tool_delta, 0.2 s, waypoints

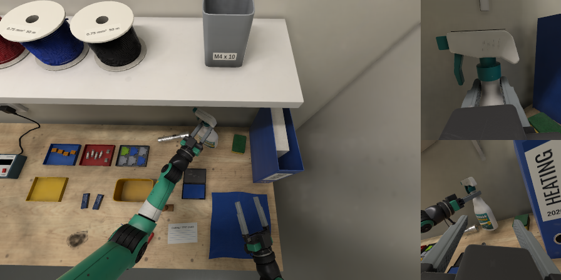R 132 616 4, -23 0 97, 86 47 20, 76. L -8 594 308, 54 1 84, 84 0 -54, 30. Base. Camera 805, 0 93 37, 100 0 0

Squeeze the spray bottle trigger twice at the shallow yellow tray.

R500500500 L522516465486501501470 B500500500
